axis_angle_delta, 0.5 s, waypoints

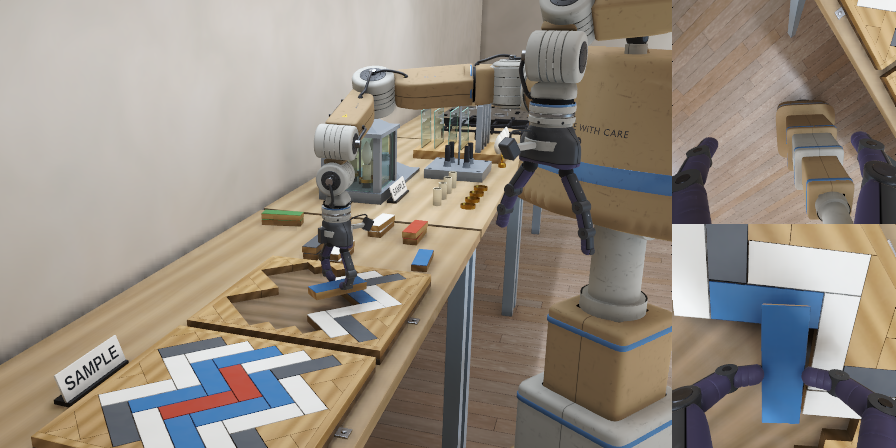R 418 -373 64, -1 0 -100, 11 99 0, 32, tips 0 -26 131, 0 23 131. L 442 167 330, 0 0 -100, 0 -100 0, 126, tips 0 75 146, 0 -74 147. Base. Camera 1218 794 638, -54 -79 -30, -82 57 -1

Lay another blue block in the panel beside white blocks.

right position: 2.8 0.9 -1.2; rotation: -0.08 -0.07 -0.99 3.7; gripper: 1.8; thumb: 0.0 0.8 -0.4; index: 0.0 -1.4 -0.6
left position: -0.1 0.0 0.0; rotation: -0.99 -0.15 0.02 0.1
base: -0.1 0.0 0.0
